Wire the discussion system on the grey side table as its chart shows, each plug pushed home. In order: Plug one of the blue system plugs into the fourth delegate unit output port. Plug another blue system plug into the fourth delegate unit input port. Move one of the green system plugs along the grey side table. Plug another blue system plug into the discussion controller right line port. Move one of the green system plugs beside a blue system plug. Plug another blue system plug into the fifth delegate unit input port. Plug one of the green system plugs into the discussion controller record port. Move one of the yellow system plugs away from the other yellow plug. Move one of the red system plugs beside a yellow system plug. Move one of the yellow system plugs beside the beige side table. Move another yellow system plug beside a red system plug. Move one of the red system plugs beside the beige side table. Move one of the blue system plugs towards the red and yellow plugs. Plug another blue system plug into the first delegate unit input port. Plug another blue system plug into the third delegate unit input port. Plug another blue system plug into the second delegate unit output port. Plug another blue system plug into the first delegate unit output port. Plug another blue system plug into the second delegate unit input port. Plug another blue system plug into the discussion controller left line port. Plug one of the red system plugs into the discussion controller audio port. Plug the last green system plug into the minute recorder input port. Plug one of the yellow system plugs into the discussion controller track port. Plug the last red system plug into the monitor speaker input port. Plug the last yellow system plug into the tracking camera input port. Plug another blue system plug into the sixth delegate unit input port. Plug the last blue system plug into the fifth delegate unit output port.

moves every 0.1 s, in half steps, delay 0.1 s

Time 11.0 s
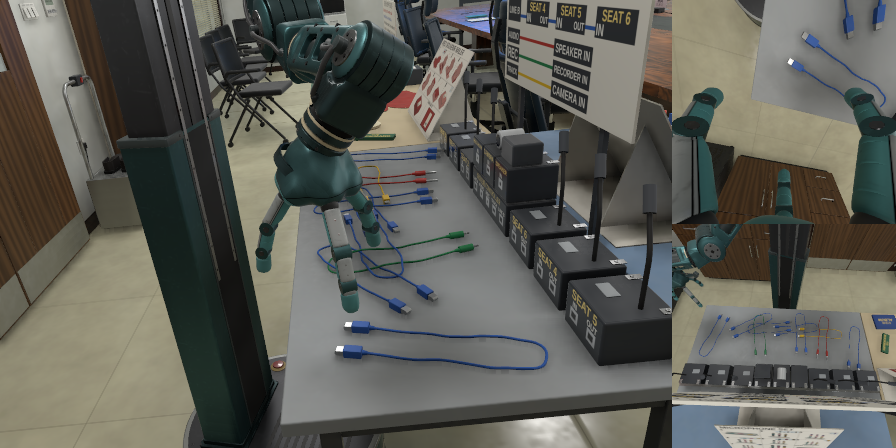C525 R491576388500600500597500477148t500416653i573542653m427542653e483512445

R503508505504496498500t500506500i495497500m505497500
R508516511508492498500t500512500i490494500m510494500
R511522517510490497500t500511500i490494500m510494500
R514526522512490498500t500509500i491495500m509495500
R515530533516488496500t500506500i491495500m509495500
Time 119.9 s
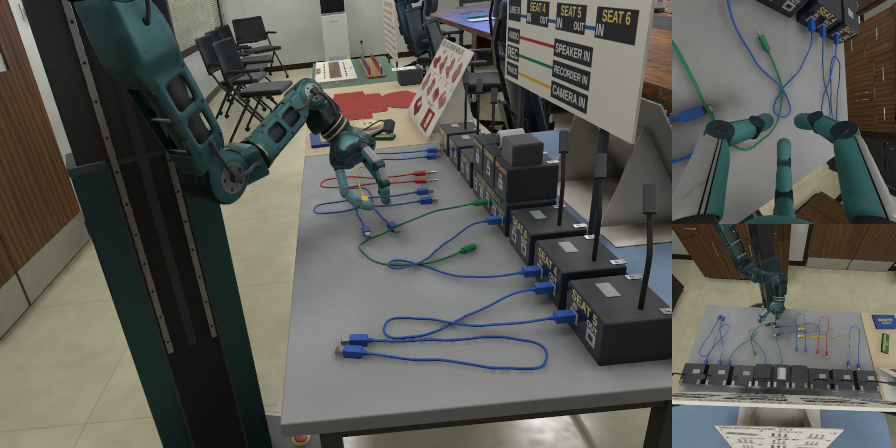C525 R512597487538571440446465424030t500477652i520512653m480512653e443567455

B447504433
B443504429
R502500499 B441504427
B442504428
B447504433
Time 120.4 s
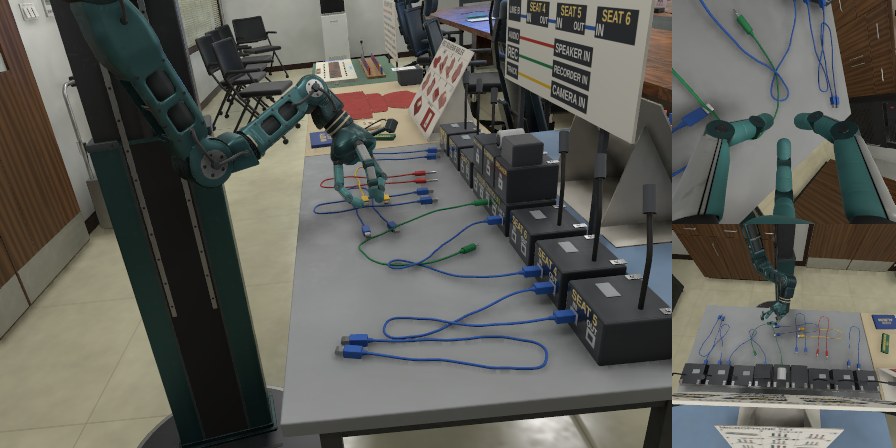C525 R508597490521570432427465441030t500477652i520512653m480512653e434567477

B453503442
B461503454
B471502466
R501502497 B483501481
B493501495
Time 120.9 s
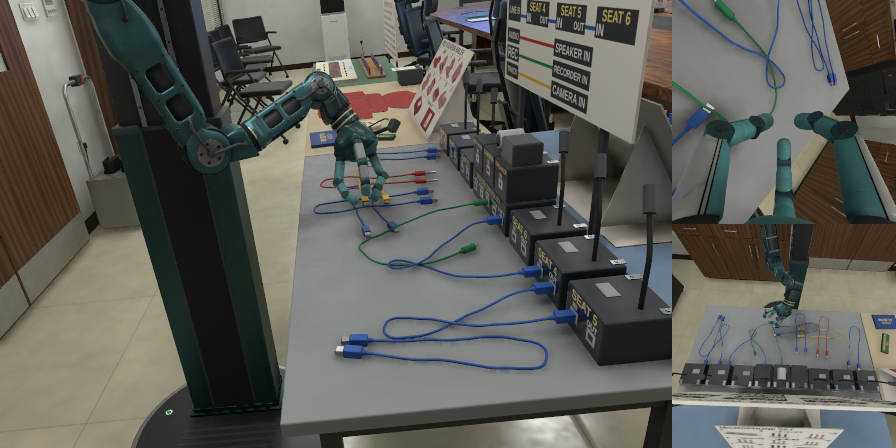C525 R506597494508570429418464456030t500477652i520512653m480512653e430567495

B491501500
B480501500
R500498504500498500500 B467501501
B455501503
B446501503
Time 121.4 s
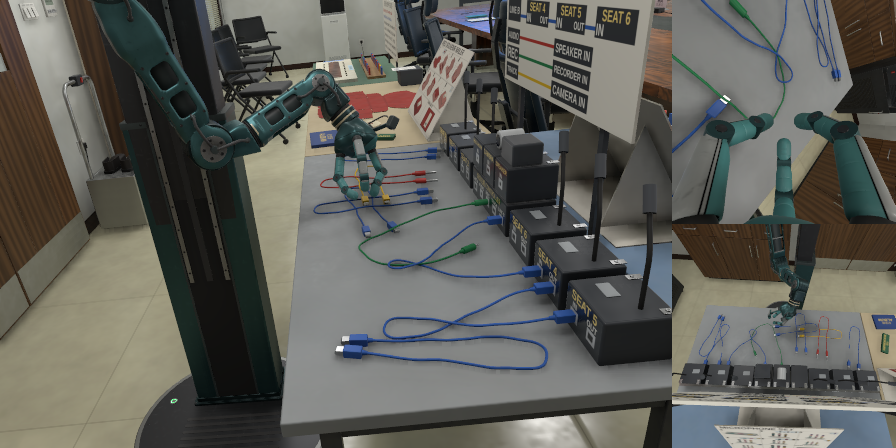C525 R506597503508571430418465455030t500477652i520512653m480512653e430567505

B441500503
B438500503
B438500502
B441500501
B448500501
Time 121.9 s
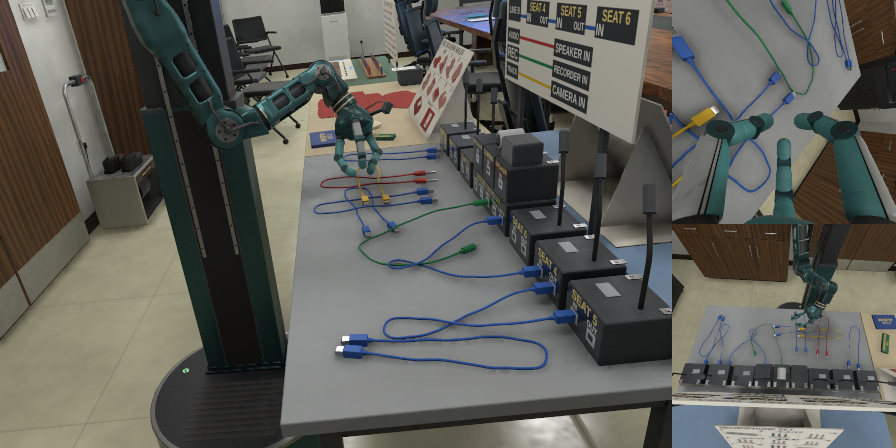C525 R506597537508571430418465455030t500477652i520512653m480512653e430567537

B457500501
B468500501
B479500501
hold
hold
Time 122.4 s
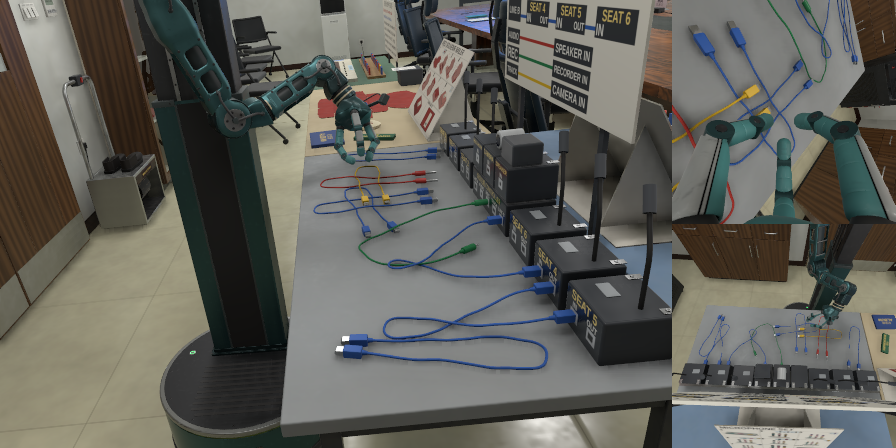C525 R506597556508570429418465455030t500477652i520512653m480512653e430567558

hold
hold
hold
hold
hold
